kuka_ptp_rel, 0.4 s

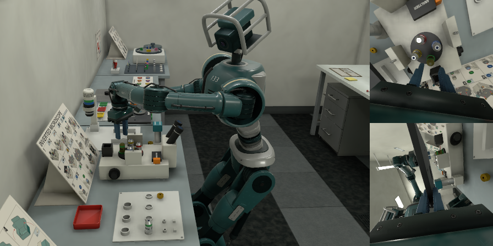R joints 11 58 -14 78 148 -92 -8, 400 -316 181, 2 100 -1, 1 -1 -100, 10. L joints 96 9 -102 74 100 -81 -153, 505 -2 175, -1 -1 -100, 60 80 -1, 36. Torso joints 381. Base. Camera 367 1456 847, -8 -92 -39, -100 8 3

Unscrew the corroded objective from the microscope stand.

R: PTP_REL {A1 0.02, A2 -0.13, A3 0.07, A4 -0.12, A5 -0.13, A6 -0.10, A7 0.02}
R: GRIP(0.2)
L: PTP_REL {A1 -0.98, A2 -0.37, A3 -0.70, A4 -0.20, A5 -0.84, A6 1.01, A7 0.23}
